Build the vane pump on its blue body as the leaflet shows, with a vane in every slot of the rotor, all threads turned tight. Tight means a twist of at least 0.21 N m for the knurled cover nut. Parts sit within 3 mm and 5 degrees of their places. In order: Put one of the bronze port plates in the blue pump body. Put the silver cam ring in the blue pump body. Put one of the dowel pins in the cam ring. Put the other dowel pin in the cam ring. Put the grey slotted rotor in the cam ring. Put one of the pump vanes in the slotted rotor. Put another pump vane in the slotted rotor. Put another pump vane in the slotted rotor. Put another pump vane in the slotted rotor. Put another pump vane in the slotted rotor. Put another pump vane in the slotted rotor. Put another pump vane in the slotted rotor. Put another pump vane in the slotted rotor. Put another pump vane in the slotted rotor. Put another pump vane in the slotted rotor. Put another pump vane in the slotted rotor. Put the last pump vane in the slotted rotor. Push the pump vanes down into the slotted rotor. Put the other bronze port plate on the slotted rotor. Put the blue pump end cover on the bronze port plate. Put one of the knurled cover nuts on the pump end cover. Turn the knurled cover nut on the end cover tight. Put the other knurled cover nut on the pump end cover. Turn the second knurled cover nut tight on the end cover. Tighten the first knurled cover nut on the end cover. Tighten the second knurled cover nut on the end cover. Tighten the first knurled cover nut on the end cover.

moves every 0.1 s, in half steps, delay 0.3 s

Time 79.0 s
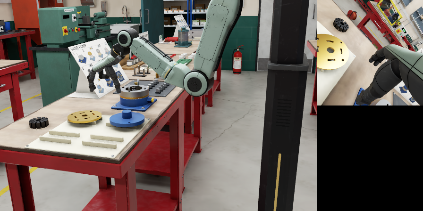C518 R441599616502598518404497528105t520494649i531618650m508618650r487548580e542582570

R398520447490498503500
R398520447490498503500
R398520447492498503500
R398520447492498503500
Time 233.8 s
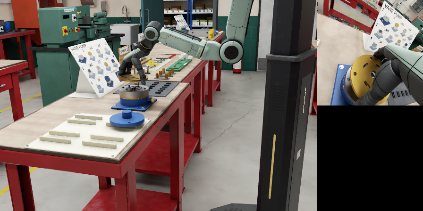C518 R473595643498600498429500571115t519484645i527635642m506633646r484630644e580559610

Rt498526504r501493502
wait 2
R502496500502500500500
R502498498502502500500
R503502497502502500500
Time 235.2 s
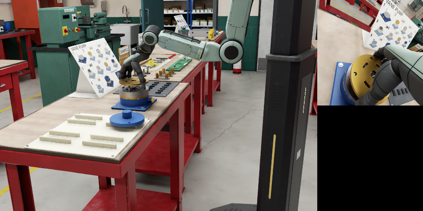C518 R473600644501600501431500573115t519484645i527635642m506633646r484630644e580559610

hold
hold
hold
hold
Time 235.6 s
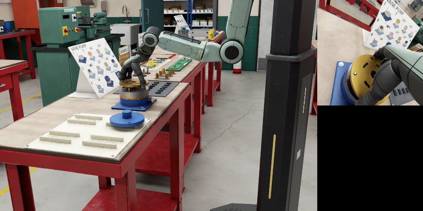C518 R473601644500600501431500573115t519484645i527635642m505633646r484630644e580559610

R502492500
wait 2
R502496498
R502500498t497524504r502493502
R504504499
R504508499
R502508500
R502508500
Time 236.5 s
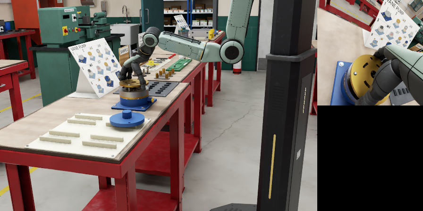C518 R473602643500600501431500573115t519484645i527635642m505633646r484630644e581559610

R504504499
R503504497500502500500
hold
hold
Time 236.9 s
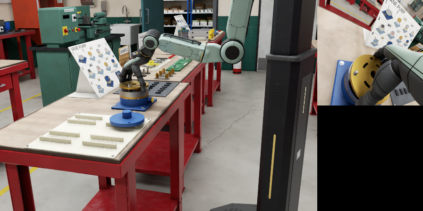C518 R473604644500600501431499573115t519484645i527635642m505633646r484630644e581559610

hold
R502506500t498512502i500494502m500493501r501497501
Rt501500500i500500501m500499500r500499500
R504504499t500499500i500501500m501500500r500501500
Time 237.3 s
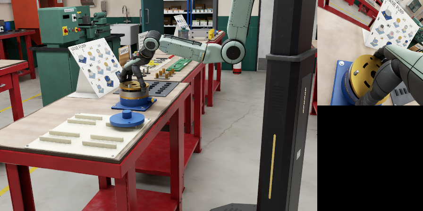C518 R473605644499600502432498573115t519484645i527635642m505633646r484630644e582559610

Rt500499499i500500499m500499500
Rt499499499m500498500r500501499
Rt499499499i500501499m500499500
Rt498495497i499505496m500503497r500504496
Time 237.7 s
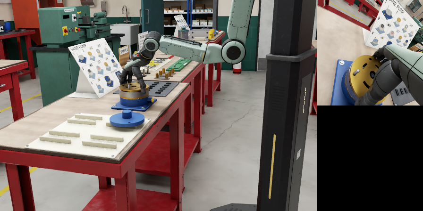C518 R473606644499600502432498573115t520482644i527637642m505637644r484631644e582559610

Rt500489494i499511491m500507493r500511492
Rt503488494i500511491m500509491r500513490
Rt500492496i501506496m500506495r500509493
Rt500496498i501500501m500501500
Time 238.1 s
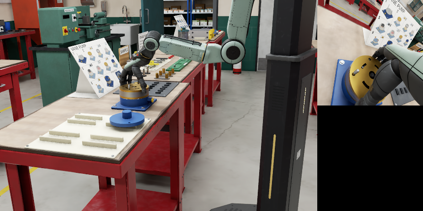C518 R473606644500600501432499573115t519480643i527639640m506638643r484633642e582559610

Ri500498503
Rt500499499i500497503
Ri500497502
Ri500498502
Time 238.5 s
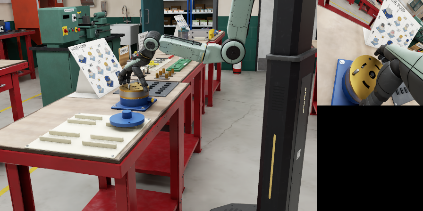C518 R473606643500600501432499573115t520469637i527649632m505646635r483645633e582559610

hold
R500496500
R500490500
R500478500
R500462500
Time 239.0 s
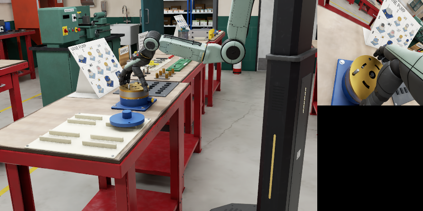C518 R473606643500600501432499573115t520467636i527645636m505645637r483646632e581559610

R500446500
R500438500
R500446500
R500462500
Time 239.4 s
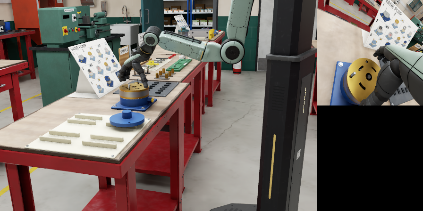C518 R473601643500600501432499573115t520467636i527645636m505645637r483646632e581559610

R500478500
hold
hold
hold
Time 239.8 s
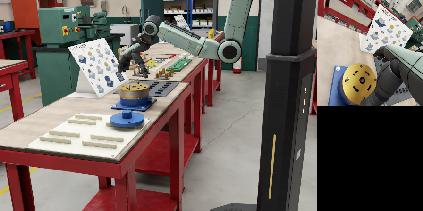C518 R473589643500600501432499573115t520467636i527645636m505645637r483646632e578559611

hold
hold
R498500500
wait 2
R500502500
hold
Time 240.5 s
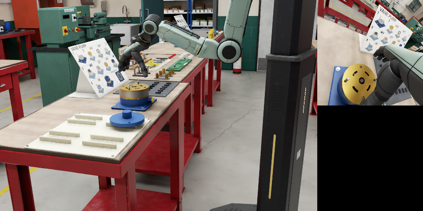C518 R473588643500600501432499573115t520467636i527645636m505645637r483646632e577559611

R500500500
Rt500502502i501497503m500499501r500498501
Rt500507505i502491507m501494504r500477506
Rt501513508i502482511m502488508r500426494
Rt498517509i502483510m502484511r502413465
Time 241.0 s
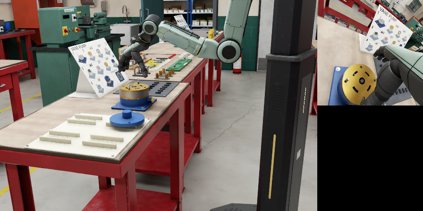C518 R473588643500600501432499573115t520467636i527645636m505645637r483646632e577559611

Rt501513506i501487506m502487508r503436447
Rt501507503i501496502r503475459
Rt501503501
Rr501499492
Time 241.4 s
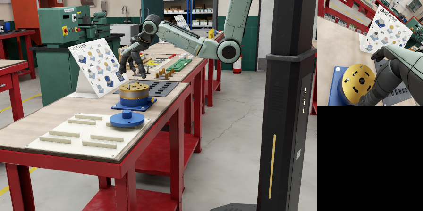C518 R473588643500600501432499573115t520480644i530629647m507634645r484573626e577559611

Rt499500500r500500494
hold
R500500498t500506501i500498500m500497500
R501500485500498500500t500510501i500495501m500494500
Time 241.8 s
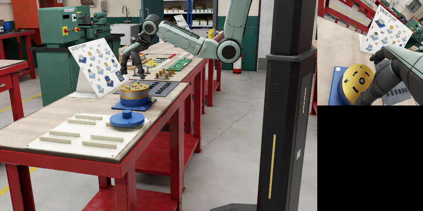C518 R473588643500600501432499573115t520487647i531626649m508626649r486548585e577559611

R500500471500494500500t500512501i500492500m500491500
R498502445500490500500t500511500i500491500m500490500
R496504419498486500500t500511500i500490500m500489500
R498508398498482500500t500511500i500490500m500489500
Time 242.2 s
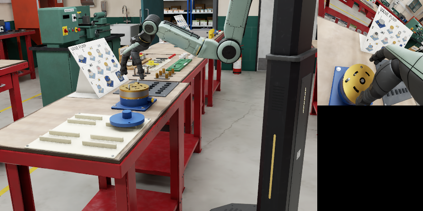C518 R473588643500600501432499573114t520491648i530623650m508624649r486548580e578559610

R497512386498480500500t500511500i500490500m500489500
R496518380498480500500i500490500m500490500
R496524382498480498500i500490500m500490500
R496530382498480498500t500503500i500495500m500495500
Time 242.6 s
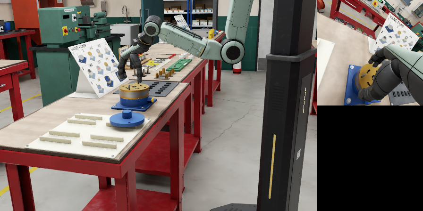C518 R473589629500600501426499567087t520505649i530611650m508611649r486548580e580559608

R494532382498480500500t500503500i500495500m500495500
R496532388498480500500t500503500i500495500m500496500
R496534398498482500500t500499500i501500500m500500501
R498534418496486501500t500507500i500497500m500497500r500500499
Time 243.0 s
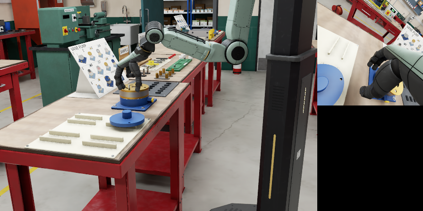C518 R472593603500600501416500555065t520514649i530598650m508598650r486548580e581559606

R497532441496490499500t500501500i500499500m500499500r501500500
R497524468498494498500t500503500i500498500m500497499r501500500
R499516488t499499500m500499500r500500501
hold
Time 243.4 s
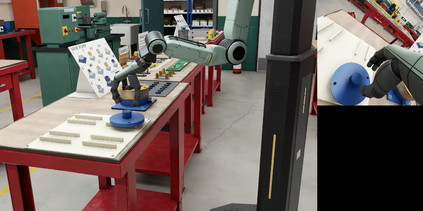C518 R472602577500600501409499542059t520517649i531595650m508595650r486548579e579559602

hold
hold
R500504500t500503500i500497500m500497500
R498510502t500505500i500495500m500495500
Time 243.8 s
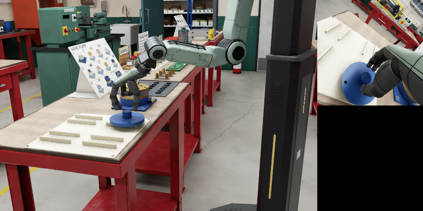C518 R471606573500600500408500539055t519519649i531593650m508593650r487548580e578558602

R498516502i500495500m500495500
R498520502500500502500t500504500i500495500m500495500
R500522502t500504500i500495500m500495500
R502522502t500504500i500495500m500495500
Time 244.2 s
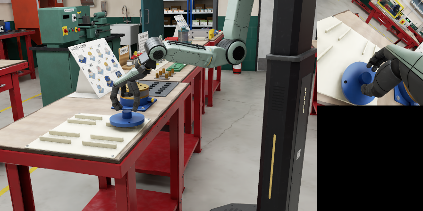C518 R471607573500600500408500539050t519521649i531591650m508590650r487548580e578558602

R500516500t500504500i500495500m500495500
R498510500t500504500i500495500m500495500
Rt500505500i500495500m500495500
R500500500t500500499i500495500m500501500
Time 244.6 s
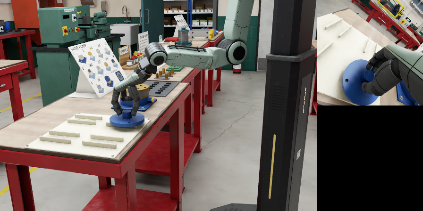C518 R471611573500600500408500539038t519526649i531584650m508584650r487548580e579559602

Rt500502500i500499500m500499500
Rt501512498i499496499m500494498r500500498
R500498500t502521495i499492497m500490496r500500496
R500496500t502521494i499491497
R500490500t502521494i499489497m499489496r500500496
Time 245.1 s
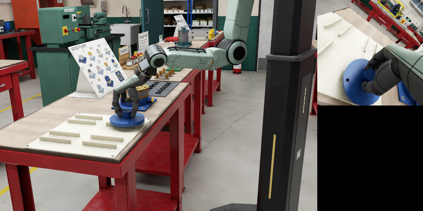C518 R471613573499600500408499539033t519528649i531579650m508581650r487548580e579559602

R500484500t502523494i498488497m499488496r500500497
R500480500t502525493i498487497m499487496r500500497
R500482500t502528492i498486496m499486495r500501497
R500484500t502528491r500501497
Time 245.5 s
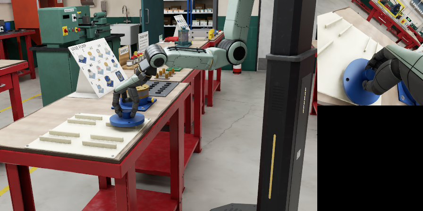C518 R471612573500600500408500539029t520531648i531579650m508579650r487548576e579559602

R500484500r500501497
Rr500501497
hold
R500496500m500486494r500501498
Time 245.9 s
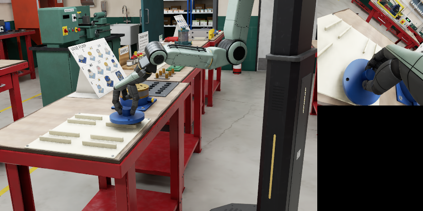C518 R471610573500600500408500539029t520531649i531579650m507579650r487549572e579559602

hold
hold
R500492502
R501486504
R502478510500502500500
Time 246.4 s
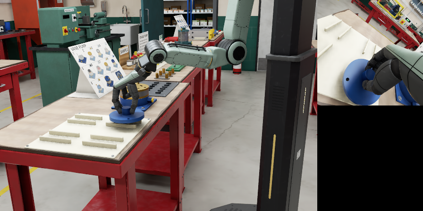C518 R471609573500600500408500539028t520531649i531579650m507579650r487551568e579559602

R502472520500504500500
R502462536500506500500
R503454551500510500500
R505448567500514500500
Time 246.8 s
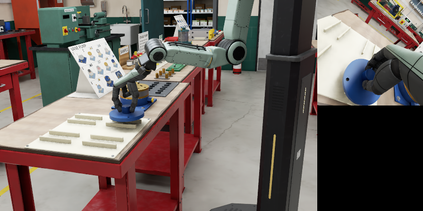C518 R471607574500600500408500540028t520531649i531579650m508579650r487551568e579559602

R505444579500516500500
R505444585500516500500
R503446589502518500500
R504452593502520500500
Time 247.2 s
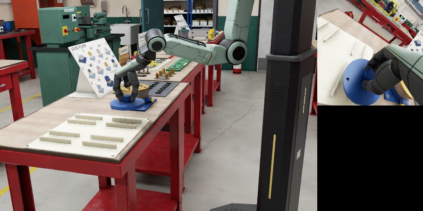C518 R471599583499600500411500545028t520531649i531579650m508579650r487551568e580559604

R502460594502518502500
R503472596502518502500
R506480599502520500500
R506488599502522500500
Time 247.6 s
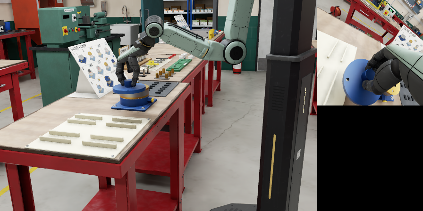C518 R472588602499600500417500557028t520531649i531579650m508579650r487551568e579559606

R503496598502520502500
R503502585502516502500
R503504571502514500500
R501504551502512500500i497485495r500501499
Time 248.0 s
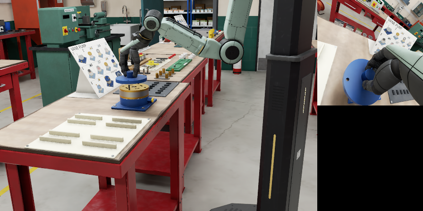C518 R473583627499600500428499570028t520531649i531579650m508579650r487551568e578559608

R502506534502508502500
R502506516
R501504506502502500500
hold
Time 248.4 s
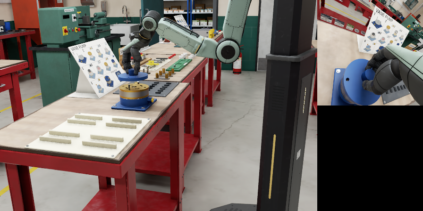C518 R473585643499600500436499577028t520531649i531579650m508579650r487551568e576558611

hold
hold
R502498500
R502502500500500502500
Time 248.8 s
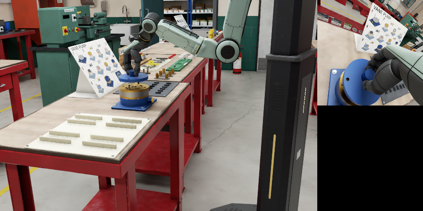C518 R473586645499600501438498578029t520531649i530579650m508579650r487552567e576558611

R502506502
R504508501
R502508500
R500508500
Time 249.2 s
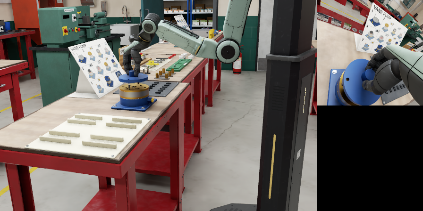C518 R473587645498600501438498578029t520531649i530579650m508579650r487552567e577558611

R500508500
R502506500
R502504500
hold
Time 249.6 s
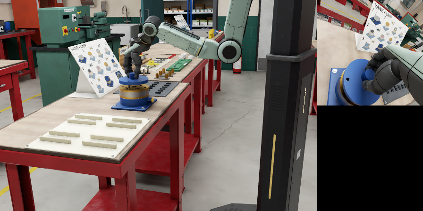C518 R473590645498600501438498578029t520531649i530579650m508579650r487552567e578559610

hold
hold
Rt501527491
hold
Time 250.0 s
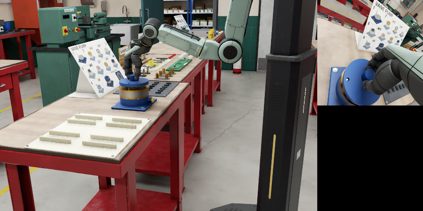C518 R474592645498600501438498578029t520531649i530579650m508579650r487552567e579559610

hold
hold
R502498500498498500500
R502500500
R502504500500500500500
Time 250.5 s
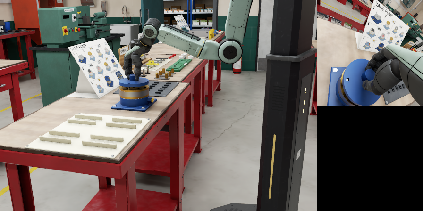C518 R474592645498600501438498578029t519531648i530579650m508579650r487552567e579559610

R502508498
R502510498
R502508500
R502504500
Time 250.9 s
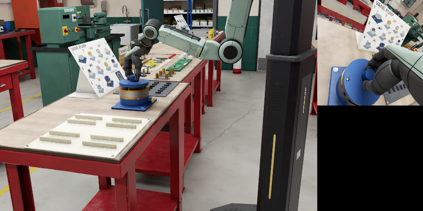C518 R474593645498600501438498578029t519531648i530579650m508579650r487552567e579559610

R502502500
hold
hold
hold
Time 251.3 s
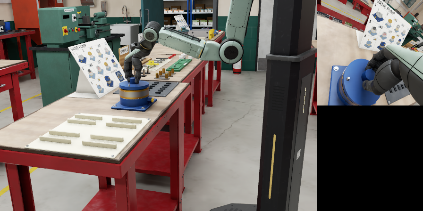C518 R474595645498600501438498578029t519531648i530579650m507579650r487552567e580559610

R502498500t500514497i499492498m500493497
Rt501500500i500499500m500499500
Rt500499500i500501500m500501500
hold
Rt499500500i500501500m500501500
Rt500499500
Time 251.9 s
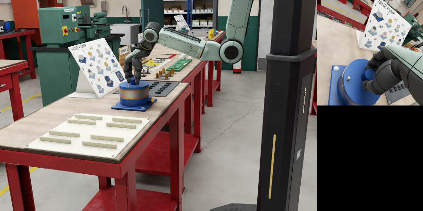C518 R474596645498600501438498578031t520530649i531580650m507580650r487552567e580559610

Rt500496500i500505500m500505500r500500501
Rt500494500i500508499m500509499r500498506
Rt500496500m500507499
Ri500503500m501503500r500499506
Rr500499506
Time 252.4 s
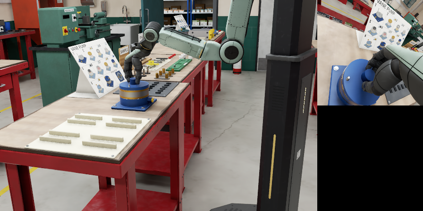C518 R474596645498600501437498578038t519527649i531584650m508584650r487552568e580559610

Rr500499506
R500498500i500499500m500499500
R500492500
R500482500r500500501
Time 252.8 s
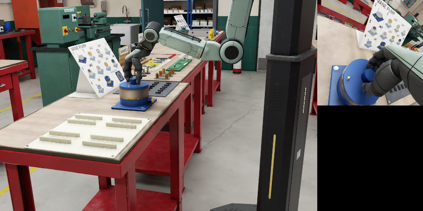C518 R474596645498600501437498578046t519524649i531589650m508589650r487549576e580559610

R500470500
R499460504500498500500
R500454510500496500500
R499458525500490500500
